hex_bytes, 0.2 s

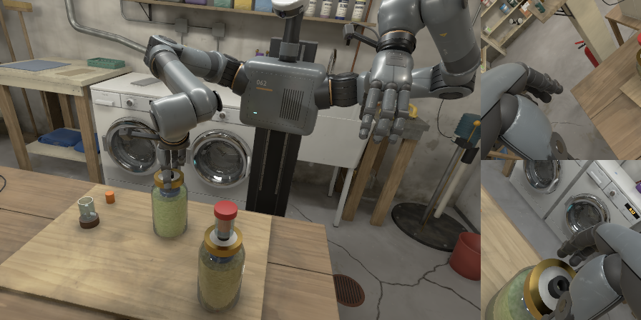R -146 374 604, 0 100 -1, -15 1 99, 88, tips 17 -6 124, 28 99 125, 6 100 125, -13 41 67. L 262 160 503, 0 100 0, 28 0 96, 96, tips 17 13 122, 29 -106 123, 6 -107 125, -18 -107 121. Base. Camera 563, 4 46 89, 100 -9 0

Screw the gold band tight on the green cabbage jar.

8008008007F67F57E013E800800800800800800800800800800800800800800800800800800000800800800800800800800800800800800800800800800
